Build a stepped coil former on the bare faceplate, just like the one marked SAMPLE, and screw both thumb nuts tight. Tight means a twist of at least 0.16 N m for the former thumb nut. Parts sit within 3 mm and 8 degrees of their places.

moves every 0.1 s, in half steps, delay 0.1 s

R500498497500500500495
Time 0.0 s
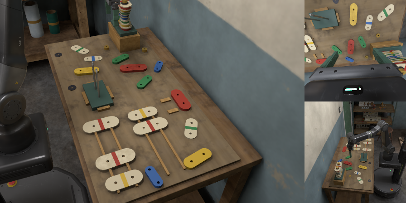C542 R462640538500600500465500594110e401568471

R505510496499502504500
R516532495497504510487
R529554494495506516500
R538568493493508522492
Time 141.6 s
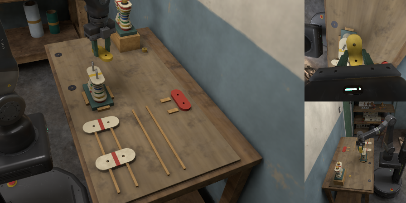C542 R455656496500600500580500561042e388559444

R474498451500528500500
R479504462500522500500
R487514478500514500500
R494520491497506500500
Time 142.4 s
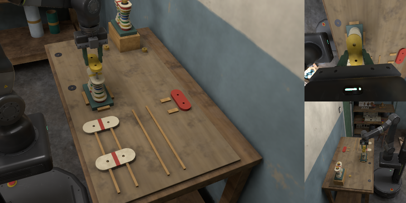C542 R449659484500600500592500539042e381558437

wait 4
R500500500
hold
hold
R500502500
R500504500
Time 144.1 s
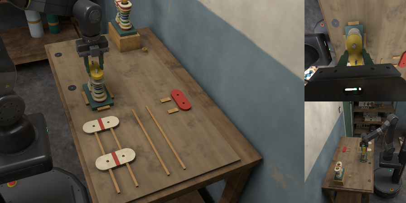C542 R449668485500600500592500539042e385559441

R500514497
R498508499500502500514
hold
R500500500
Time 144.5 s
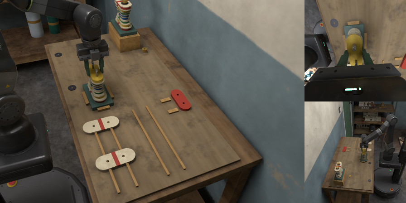C542 R449672484500600500592500538042e386559442

hold
hold
hold
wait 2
R500476493500494500500
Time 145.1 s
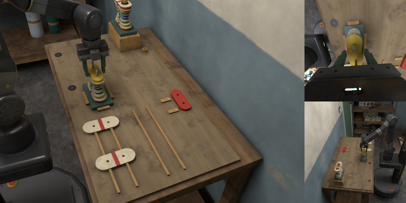C542 R449672484500600500592500538056e387559443

R502450487500486500503
R502436477500478500500
R506438469500470500500
R506446465500464500500
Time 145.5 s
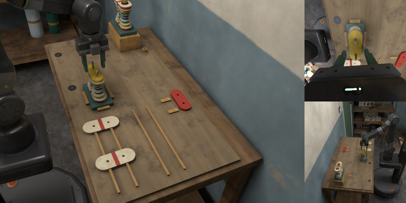C542 R449663482500600500588500547059e382559438

R506458465500464500500
R506470465500464500500
R506480465500464500504
R506492465499464502500
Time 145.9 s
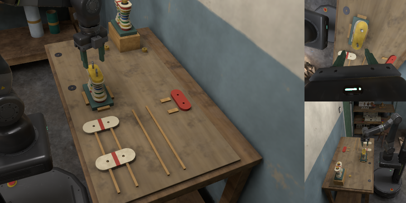C542 R451653474500600501572499570059e377558432

R505500466497464500500
R505508466498466499500
R506516465500466500503
R508526466500464500500
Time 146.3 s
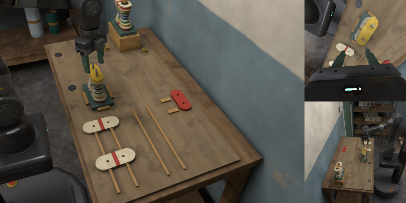C542 R452653466500600500550500586063e375558431

R508532466500464500500
R506538465500464500500
R506544465498464499503
R505550466498464499500
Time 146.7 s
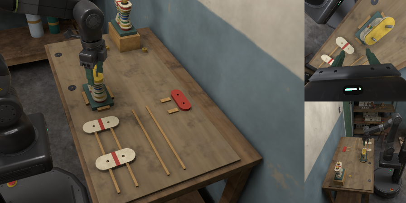C542 R454660459500600501525500597066e377558432

R505556466500466500500
R506558465500466500500
R506558465500464500503
R505556466498464499500
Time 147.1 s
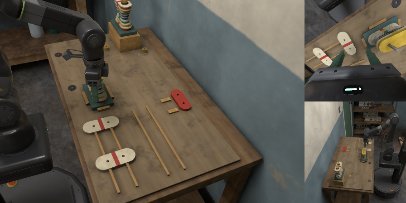C542 R456672451500600500498500600069e383558435

R505556466498466499500
R506552469500468500500
R505546474500474500500
R503540482498482499500
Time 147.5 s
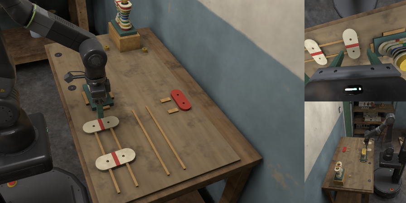C542 R457684444499600500471500596072e393560438

R502534491498490499500
R500520497
hold
hold
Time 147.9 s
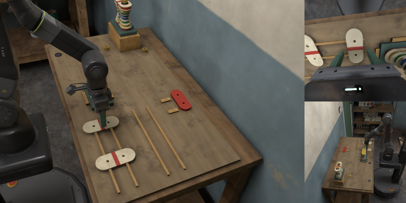C542 R458692441500600500463500593072e400561440

hold
hold
R500518500
R500534500
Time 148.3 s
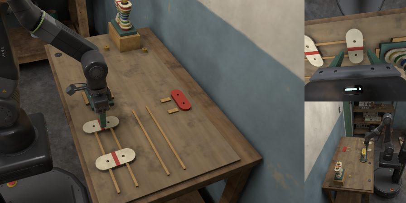C542 R458692441500600500463500593072e400561440

R500536500
R500530500
R498520499
R498510499
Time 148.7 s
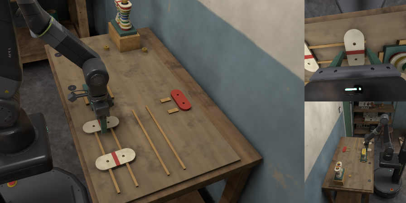C542 R458700441500600500463500593072e407563443

hold
hold
R499500502500500500472
hold
hold
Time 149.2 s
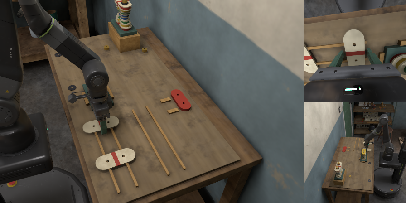C542 R458700441500600500463500593072e409563443

hold
hold
hold
hold
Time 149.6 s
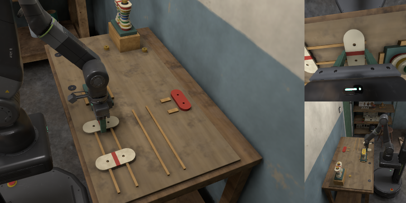C542 R458700441500600500463500593056e409563443

hold
R499470502500502500500
R498440506500506500500
R494422518501518498500
R493416530500530500500
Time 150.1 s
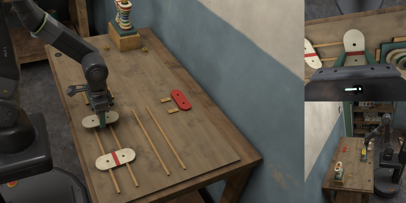C542 R457692443500600500467500594056e402561441

R492418534502536501500
R494424535502538501500
R492430537500538500500
R492436537500536500500
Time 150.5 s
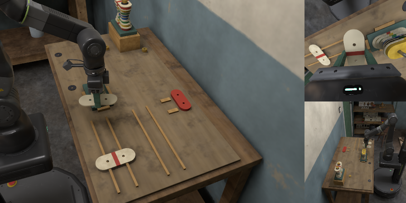C542 R456674450500600500494500600056e386559437

R494444535502536501500
R494450535502538501500
R492458537500538500500
R492464537500538500500
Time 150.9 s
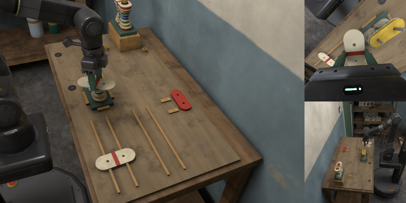C542 R454662458500600500523500597056e378558433

R494470535502538501500
R494474535502536501500
R494480535500536500500
R494484535500538500500
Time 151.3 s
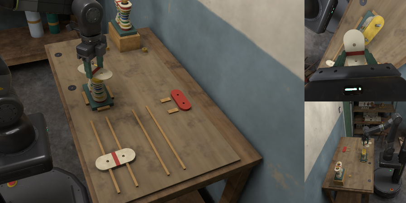C542 R453656466500600500549500587056e376558432

R494490535500538500500
R492494537500536500500
R492498537502536501500
R494502535502538501500
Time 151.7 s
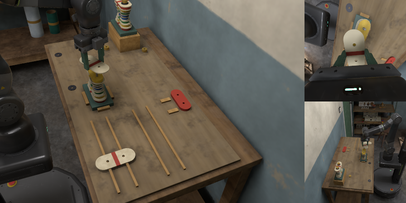C542 R451654474500600499572500570056e377558433

R493508532500538500500
R493510532501534498500
R493514530501530498500
R495518524500524500500
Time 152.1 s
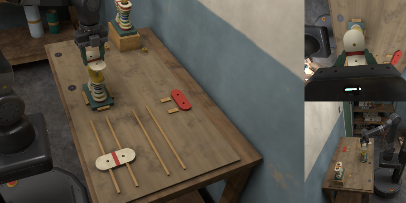C542 R450656482500600500588500547056e379558435

R498522513500514500500
R499524504502506501500
R500516500
hold
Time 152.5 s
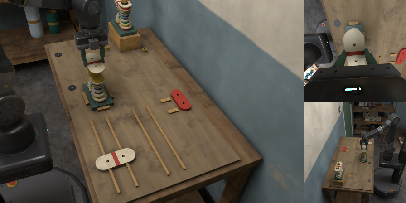C542 R449661484500600500592500539056e382559438

hold
hold
R498500499
R498504499
R500510500
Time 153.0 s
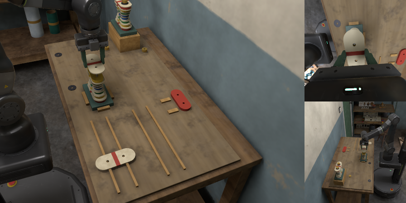C542 R449661484500600500592500539056e382559438

R500516500
R498522499
R498526499
R500528500
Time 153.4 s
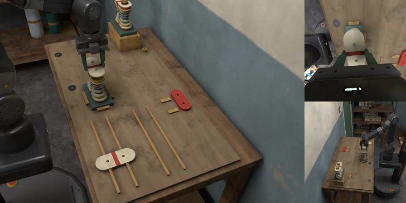C542 R449665484500600500592500539056e383559439

R500528500
R500518500
R500508500500500500514
hold
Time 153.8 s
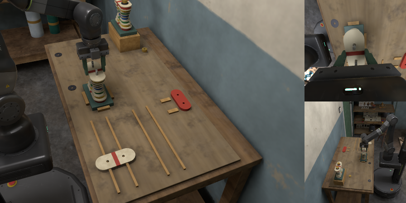C542 R449670484500600500592500539056e386559442

hold
hold
hold
hold
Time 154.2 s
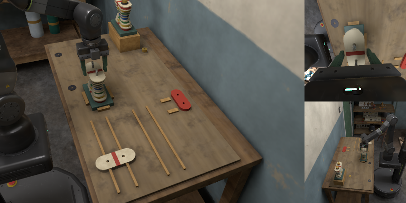C542 R449671484500600500592500539070e386559442

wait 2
R501474498
R507446498
R522426497
R544426495500502500500
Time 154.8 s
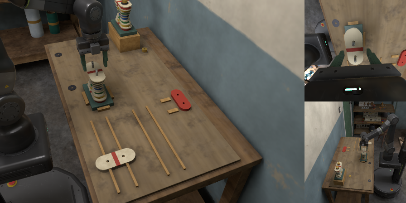C542 R450665484500600500592500539070e384559440

R572454494
R592492491
R599522491
R596536492498500499497
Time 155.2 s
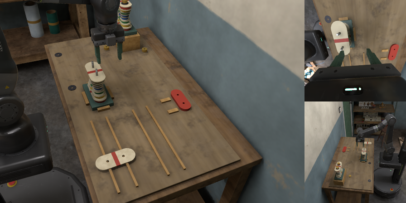C542 R467656483499600500593501538070e390559443

R594544491500502497497
R593546489501502498497
R593544489
R592544491
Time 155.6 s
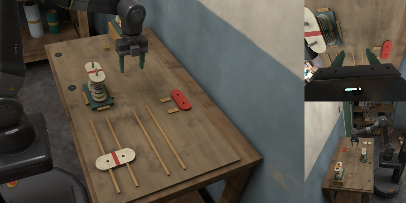C542 R488665481499600500593501537067e408564452

R592546491
R592544491
R592544491
R592544491500502497500
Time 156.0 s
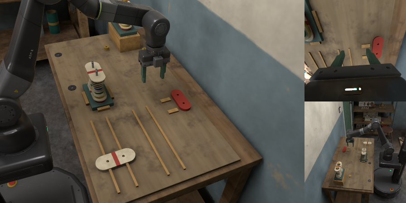C542 R509675479499600500593501537067e427573458

R592544491
R589542491
R579538491
R568532493
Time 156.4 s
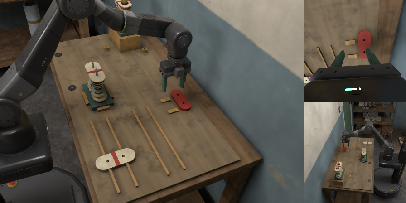C542 R529685478500600500593500536067e444586461

R544530495
R521530498
R506516499
R500504500
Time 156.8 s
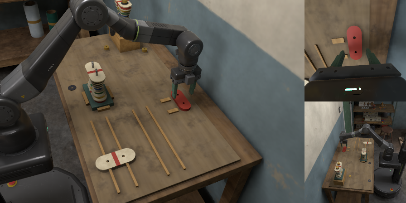C542 R537692477500600500593500536067e453595462

hold
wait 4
R496498499
hold
hold
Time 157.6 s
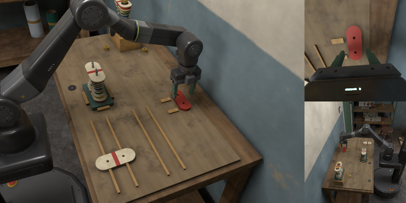C542 R537692477500600500593500536067e453595462

hold
R498516499
R498532499
R498536499
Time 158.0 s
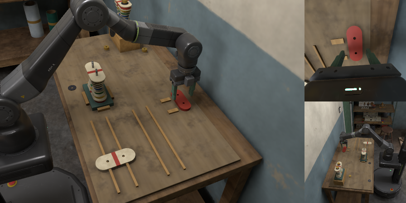C542 R537694477500600500593500536067e454596462

R497530500
R497520500
R498510499
R498502499
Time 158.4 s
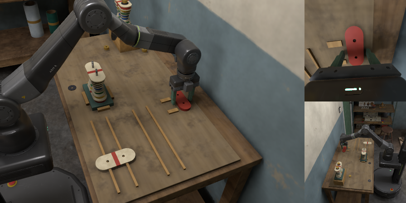C542 R537700477500600500593500536067e456598463

hold
R497498500500500500469
hold
hold
hold
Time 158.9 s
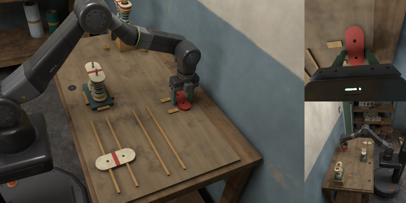C542 R537700477500600500593500536053e456598463

hold
hold
R496472499
R488444499
R464430501
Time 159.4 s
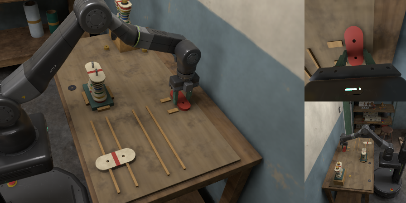C542 R537700477500600500593500536049e455597463

R440430503
R421438506
R408452506
R404460505
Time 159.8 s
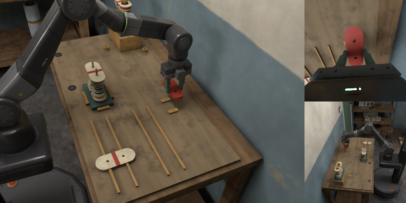C542 R525684478501600500593499536049e443585461

R404460505499498502500
R404458505
R404458505502498501500
R404460505
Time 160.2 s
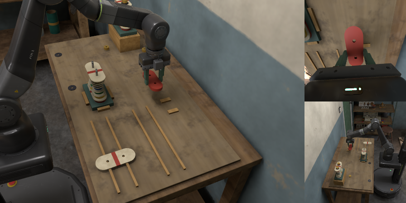C542 R504675479500600500593500537049e425572457

R404460505
R404460505499498502500
R404458505
R404458505
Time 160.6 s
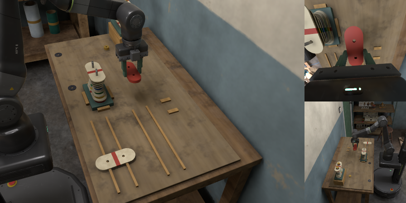C542 R483667480501600500592500538049e406564451

R404458505
R406460505
R412464504
R426480502502498501500
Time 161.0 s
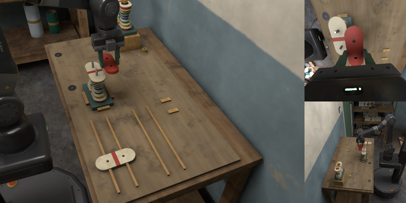C542 R462658481501600500592499538049e388559442

R445498504
R470514503
R489520502
R498514499499500502500
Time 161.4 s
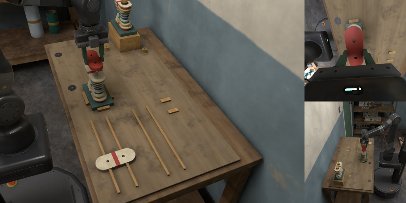C542 R450657481501600500592499539049e380558435

hold
hold
R500500500
hold
hold
R500498500
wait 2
R502500501
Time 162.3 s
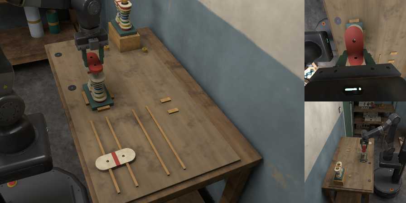C542 R449659482500600500592500539049e381558436

hold
hold
hold
R501500498
R501504498
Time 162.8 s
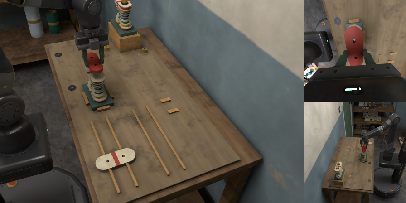C542 R450659482500600500592500539049e381558436

R501510498
R501514498
R500520500
R498524499
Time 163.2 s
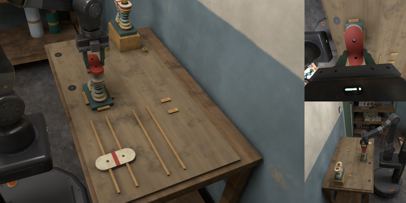C542 R450661482500600500592500539049e382558437

R498526499
R500524500
R500516500
R500508500500500500513
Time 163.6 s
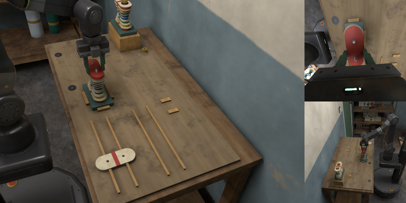C542 R450667482500600500592500539049e384559439

hold
hold
hold
R498500499
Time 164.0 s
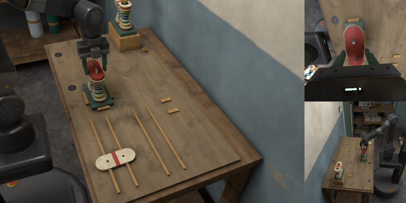C542 R450668482500600500592500539062e385559440

hold
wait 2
R501472496500502500500
R504446488500506500500
R508448466501518498500
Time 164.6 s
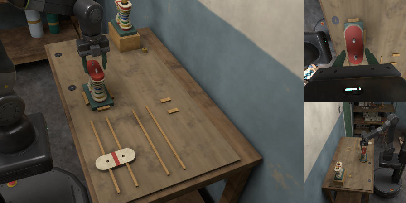C542 R450663481500600500592500538062e384559439

R515464446500530500503
R518490436500534500500
R519514434500536500504
R519526434500536500500
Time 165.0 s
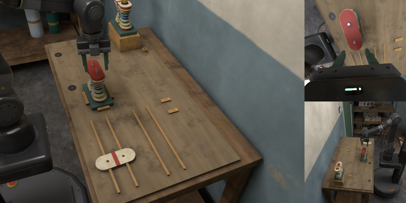C542 R454658469500600501599500517062e379558434

R521530436498536499505
R519530434497536500500
R519528434497536500500
R519528434498538499500
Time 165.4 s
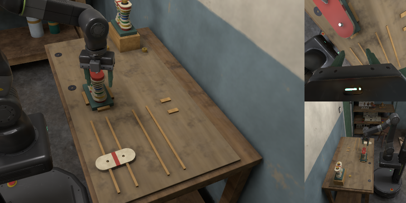C542 R458665455500600500599501489067e381558435

R518530433500538500500
R519530434500536500500
R519528434498536499503
R519528434498536499500
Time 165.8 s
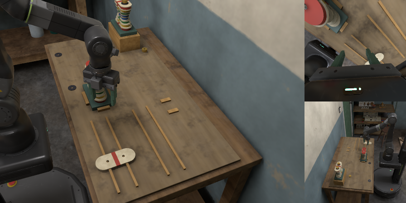C542 R463671441499600501592501461067e387559436

R519528434498536499504
R519528434498536499500
R519528434498536499500
R519528434498536499500
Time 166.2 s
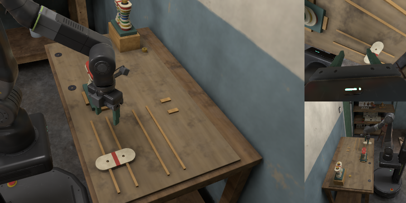C542 R467678426500600501578500437071e395560435

R518528436498536499500
R518528436500536500500
R518528436499536502503
R518526443497532500500
